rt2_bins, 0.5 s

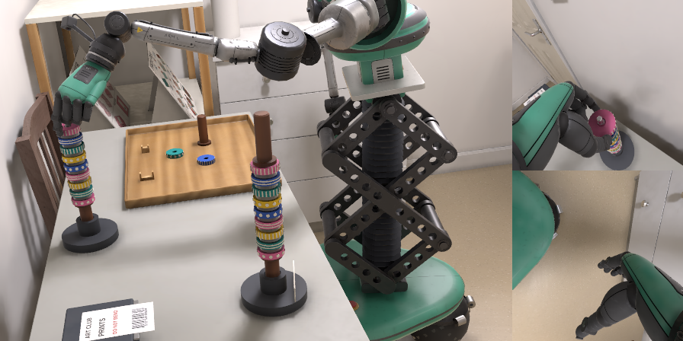R 7 -357 518, -69 16 -70, 60 -42 -68, 96, tips 15 -12 123, 21 106 124, 4 106 125, -13 107 122, -28 104 102. L 682 537 1027, 34 -12 -93, -34 -94 0, 27, tips 16 -17 124, 15 -73 125, 6 -44 65, -10 -42 58, -22 -41 52. Base. Camera 243 1763 1460, 5 -91 -41, -100 -2 -7

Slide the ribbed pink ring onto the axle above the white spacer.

0 128 128 128 128 128 128 0 128 128 128 128 128 128 128 128 128 128 128 128 128 128 128 128 128 128 128 128 128 158 128 136 128 128 119 128 128 128 129 128 129 129 128 128 129 128 128 128
